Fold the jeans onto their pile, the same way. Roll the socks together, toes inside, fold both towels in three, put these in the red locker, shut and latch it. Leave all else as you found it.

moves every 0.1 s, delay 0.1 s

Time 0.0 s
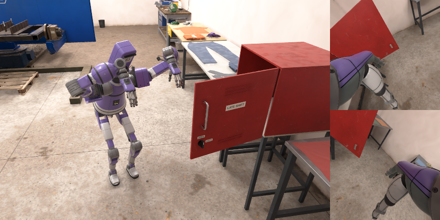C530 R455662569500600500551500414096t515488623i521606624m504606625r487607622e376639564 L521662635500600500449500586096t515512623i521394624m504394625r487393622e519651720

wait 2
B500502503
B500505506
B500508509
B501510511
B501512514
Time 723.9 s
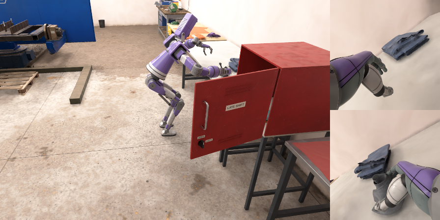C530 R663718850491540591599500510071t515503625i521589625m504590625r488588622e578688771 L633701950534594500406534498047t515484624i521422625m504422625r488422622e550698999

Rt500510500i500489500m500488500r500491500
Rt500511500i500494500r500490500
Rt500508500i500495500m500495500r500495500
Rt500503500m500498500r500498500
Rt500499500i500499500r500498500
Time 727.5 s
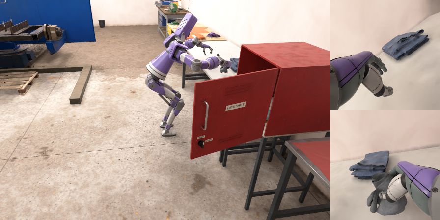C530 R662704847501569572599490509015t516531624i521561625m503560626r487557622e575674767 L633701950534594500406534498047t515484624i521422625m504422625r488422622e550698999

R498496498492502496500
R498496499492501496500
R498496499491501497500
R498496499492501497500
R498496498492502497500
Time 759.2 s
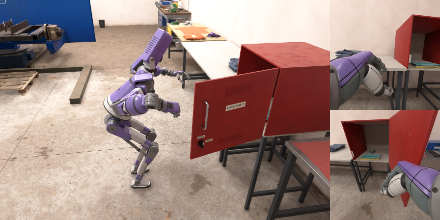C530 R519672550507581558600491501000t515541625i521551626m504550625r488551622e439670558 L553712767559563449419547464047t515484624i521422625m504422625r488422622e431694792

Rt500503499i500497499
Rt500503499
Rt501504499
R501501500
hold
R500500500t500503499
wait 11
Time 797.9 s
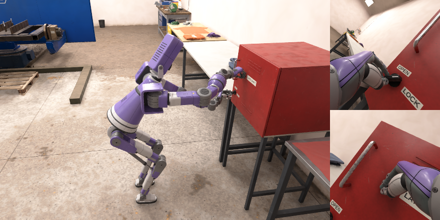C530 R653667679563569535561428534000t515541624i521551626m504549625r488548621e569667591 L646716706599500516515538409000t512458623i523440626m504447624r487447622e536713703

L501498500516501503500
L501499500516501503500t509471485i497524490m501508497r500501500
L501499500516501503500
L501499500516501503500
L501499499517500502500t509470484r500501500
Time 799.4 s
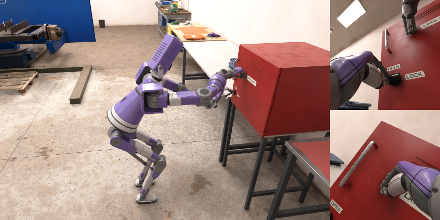C530 R653667679563569535561428534000t515541624i521551626m504549625r488548621e569667591 L645714708599500515504596474000t514459624i520439626m504451623r487450622e535708713

L501496499513500502500
L501496499512500502500
L502496499511501502500t507466482i500525489m500501500
L502495499510501502500
L502495498509501501500i500524489m500503498
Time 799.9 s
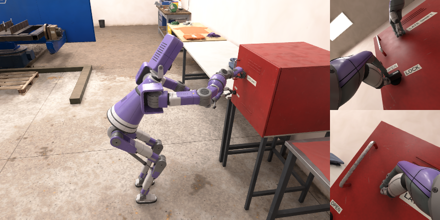C530 R653667679563569535561428534000t515541624i521551626m504549625r488548621e569667591 L645713709599500515500600495000t519461625i521440626m504453622r487450622e534706717

L502495496507500501500
L503495496504500501500t502465482
hold
L502496498
hold
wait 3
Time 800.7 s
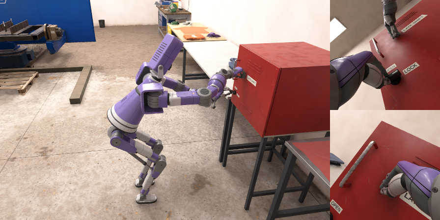C530 R653667679563569535561428534000t515541624i521551626m504549625r488548621e569667591 L645713708599501515499600503000t517461625i518440626m504455620r487450622e534705718

Lt502465481i502523490m500499500
hold
hold
hold
hold
hold
Lt502466482m500500501
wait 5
Lt501466482
hold
hold
hold
hold
Lt500466482i504524490m500499501
hold
hold
hold
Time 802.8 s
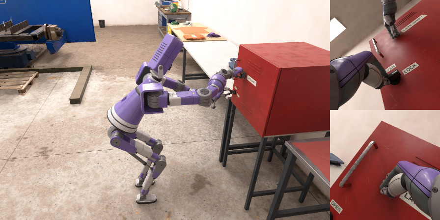C530 R653667679563569535561428534000t515541624i521551626m504549625r488548621e569667591 L645713708599501515499600502000t515461624i517440626m504455621r487450622e534705718

Lt499465482
hold
hold
hold
Lt498465481
hold
hold
hold
hold
Lt497465481
hold
hold
hold
hold
Lt496465481i503524489
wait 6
Lt495465481
hold
hold
hold
hold
L503494498499500499500t497472487i502521492
L504492497498500499500t497489496i501508498
Lt500500499i500499500m500499500
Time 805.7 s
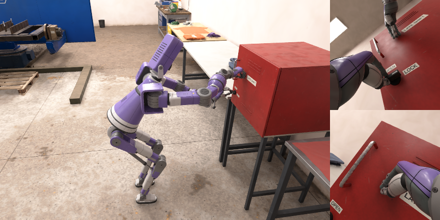C530 R653667679563569535561428534000t515541624i521551626m504549625r488548621e569667591 L645713708599500516500600500000t514463625i518442626m505456621r487450622e534705718

Lt500500499i500497500m500498500r500498500
L503495498500501499500t500499499i499496500m500496501r500497500
Lt500498499i499496500m500494502r500497500
Lt500500499i500495500m499488504r500494500
Lt500505499i501491500m499477506r500488500
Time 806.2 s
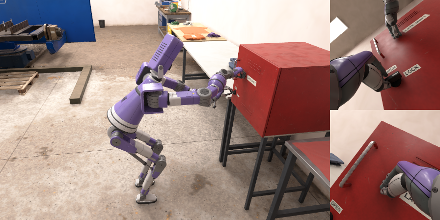C530 R653667679563569535561428534000t515541624i521551626m504549625r488548621e569667591 L646711708599500515500600500009t514470625i517437625m505455619r487445622e534705718

Lt501508499i502490500m499469506r500484500
Lt501507499i502495500m500477503r500489500
Lt502505499i503500500m500493501r500494500
Lt502505500i502500500r500496500
R499500499 L498501500t500505500i501495500m500498500r500493500
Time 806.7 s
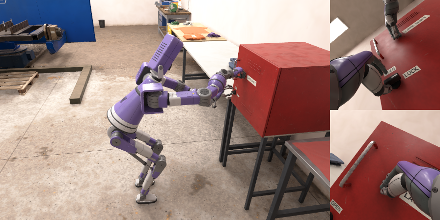C530 R653667679563569535561428534000t515541624i521551626m504549625r488548621e569667591 L646711707599499515501600500037t515480624i521429625m504427625r487429622e535705717

R495500498 L496501500t500502501i500496500m500498500r500495500
R491500498t501501499i499499499m500502500r500503501 L493500499t499505501i500492500m500493500r500492500e497497507
R489500498t500500499i499501499m500503500r500503500 L491500499t500502500i500497500m500497500r500497500
R487500498t500493500i500510501m500510500r500509500 L488499499t500506500i500493500m500493500r500494500
R485501498t500497500i500503500m500505500r500504500 L486501498t500502500i500499500m500499500r500499500
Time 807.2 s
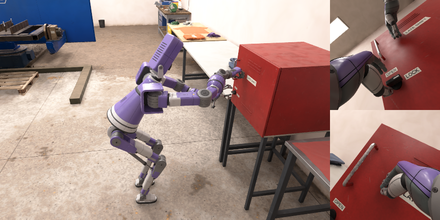C530 R648667678563570535561428534000t515540624i521554625m504554625r488555622e569668587 L642711707599500515500600500050t515486624i521421626m504421625r487420622e532704722

R487501495500501501500t500493501i500507500m500507501r500507500 L487500499500500501500t500505500i500496500m500496500r500496500
R490502491t500497500i500502499m500503500r500503500 L490500500t500502500i500498500m500498500r500498500
R490504488499501502500t500492500i500508500m500508500r500508500 L489500502499500502500t500504500i500496500m500496500r500496500
R489505485499502502500t500498500i500502500m500502500r500502500 L487500503499500503500t500502500i500498500
R488505484499502502500t500494500i500506500m500506500r500506500 L486499503500500503500t500503500i500497500m500497500r500497500
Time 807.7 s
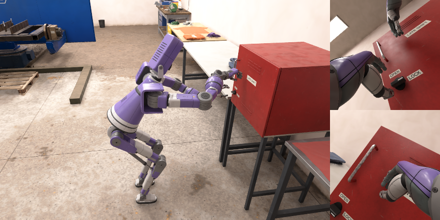C530 R642669672562571533563430533017t515531624i521563625m504563625r488564622e568670580 L635711707599503515497600499060t515491624i521416626m504416625r487415622e526704729

R488505483499502502500t500497500i500502500m500502500r500502500e498500481 L486499502500500503500r500498500
R488505483499502503500t500492500i500508500m500507500r500507500e498497482 L486499502499500503500t500503500i500497500m500497500r500497500
R487505484499502503500t501498500i500502500m500502500r500502500 L486500502499500503500t500503500
R487505484498502502500t501494500i500506500m500507500r500506500 L487500503500500503500t500503500i500497500m500497500r500497500e490494512
R488505484498502502500t500498500i500502500m500502500r500502500 L487500503500500503500t500503500e490493512
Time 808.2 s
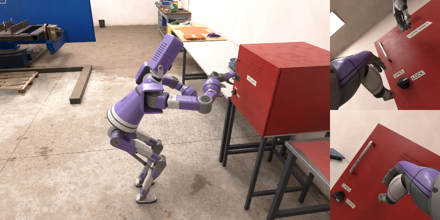C530 R635671663561574529567433531029t515525624i521569625m504569625r488570622e567671571 L628711708598509515491600498068t515495624i521412626m504412625r487411622e520702736

R488505483499502503500t500492500i500507500m500507500r500507500 L486499502500500503500i500497500m500497500r500497500
R488505484499502503500t500497500i500502500m500502500r500502500 L486500502499500503500t500503500i500497500m500497500r500497500
R487505484499502502500t500493500i500507500m500506500r500507500 L486499503499501503500
R487505484499502502500t500498500i500502500m500502500r500502500 L486500502500501503500t500503500i500498500m500497500r500497500
R488505483499502503500t500493500i500507500m500507500r500507500 L486500502500500503500i500498500
